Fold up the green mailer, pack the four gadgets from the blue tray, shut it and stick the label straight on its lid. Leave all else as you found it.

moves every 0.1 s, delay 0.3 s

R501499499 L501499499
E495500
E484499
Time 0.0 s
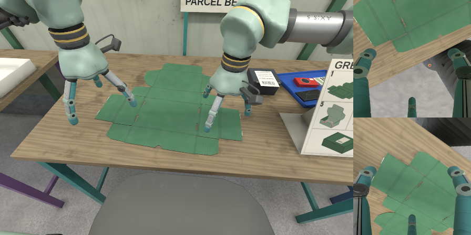C549 R532585329500600500400500509142t500418647i571541647m429541647e597525302 L450569323500600500600500491142t500582647i571459647m429459647e386530302 E505548

E476498
E479498
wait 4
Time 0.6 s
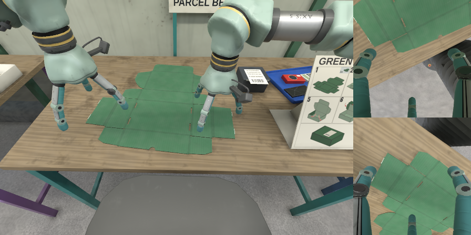C548 R525585331500600500400500502142t500418647i571541647m429541647e592525309 L444569320500600500600500498142t500582647i571459647m429459647e381530294 E501548

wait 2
R500498499 L500498499
R500495499e499497501 L500494499e501496501
R500488499e499490501 L500488499e501489501
R500479499e499481501 L501479498e501480501
R501470498e499473500 L501470498e501473501
R501464498e499469500 L501464498e502468501
R501464498e499468500 L501463499e502467501
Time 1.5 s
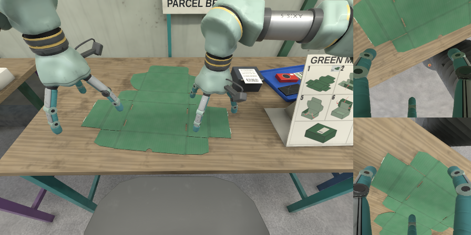C548 R523585331500600500400500500142t500418647i571541647m429541647e590525310 L442569319500600500600500500142t500582647i571459647m429459647e380529292 E500548

R501465499e499469500 L501465499e502468501
R501468499e499471500 L501468499e501470501
R500471499e499473501 L501471499e501472501
R500472499e499473501 L500472499e501473501
R500472499e499473501 L500471499e501473501
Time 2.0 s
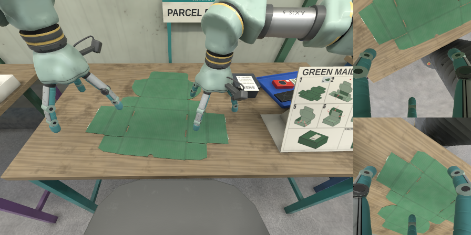C548 R523583331500600500400500500142t500418647i571541647m429541647e590523310 L442568318500600500600500500142t500582647i571459647m429459647e380528292 E500548

R501472499e499474501 L500472499e501474501
R501476499e500477502 L501476499e500477502
R501484499e500483502 L501484499e500483502
hold
hold
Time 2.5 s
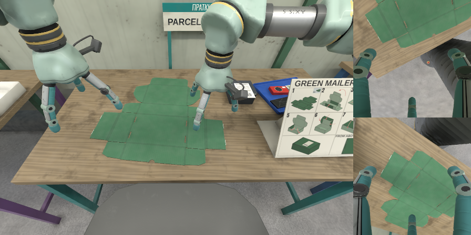C548 R523583331500600500400500500142t500418647i571541647m429541647e590523310 L442567318500600500600500500142t500582647i571459647m429459647e380527291 E500548

hold
hold
hold
hold
hold
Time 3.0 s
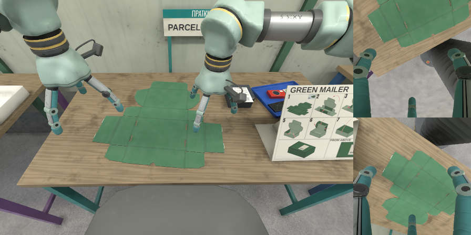C548 R523585331500600500400500500142t500418647i571541647m429541647e590525310 L442570319500600500600500500142t500582647i571459647m429459647e380530292 E500548

hold
hold
hold
hold
L501498498
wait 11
B499502499
B497511496
R500498498 B493526492
B489541487
B485552484
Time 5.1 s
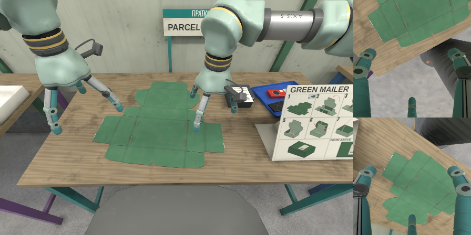C548 R523585331500600500400500500142t500418647i571541647m429541647e590525310 L442569318500600500600500500142t500582647i571459647m429459647e380530291 E500548

B484556482
B485555483
B487547485
B490535489
B495519494
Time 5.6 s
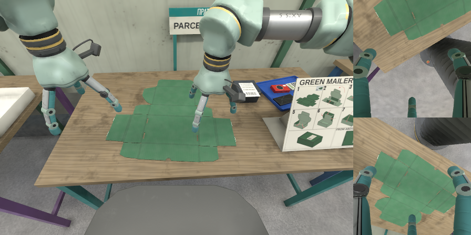C548 R523585331501600500400501500142t500418647i571541647m429541647e592525312 L441569318501600500600499500142t500582647i571459647m429459647e382530291 E500548

hold
hold
hold
hold
hold
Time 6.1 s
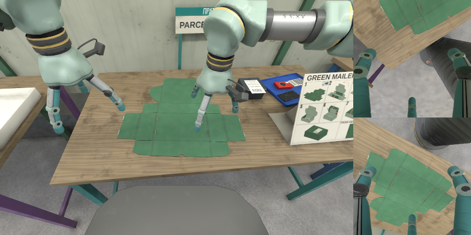C548 R524585332500600500400500500142t500418647i571541647m429541647e592525310 L443569319500600500600500500142t500582647i571459647m429459647e382530293 E500548

hold
hold
hold
hold
hold
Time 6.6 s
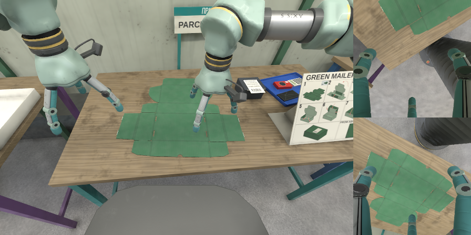C548 R523585331500600500400500500142t500418647i571541647m429541647e590525310 L442569318500600500600500500142t500582647i571459647m429459647e380530292 E500548

hold
hold
R502502500t500501500i499500500m501500500 L500500500500498500500t500499500i499500500m501500500
R513518510500500502500t500509500i492496500m508496500 L501508505500487499500t500491500i492505500m508505500
R527536521500500504500t500512500i490494500m510494500 L502518512500475498500t500488500i490506500m510506500
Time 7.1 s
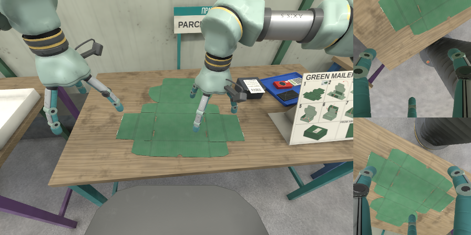C548 R523585331500600500400500500142t500418647i571541647m429541647e590525310 L442569318500600500600500500142t500582647i571459647m429459647e380530292 E500548

R538552531500501506500t500511500i491494500m509494500 L503526517500465498500t500489500i490506500m510506500
R544560535500501507500t500508499i491495499m509495499 L504530521499460498500t500492500i491505500m509505500
R546562536501501508500t500506500i491495500m509495500 L504531521499458498500t500494500i490506500m510506500
R546563536501501508500t500505500i491495500m509495500 L503531521499457497500t500495500i490505500m510505500
R545562536501501507500t500506500i490494500m510494500 L502531520499457497500t500495500i490505500m510505500
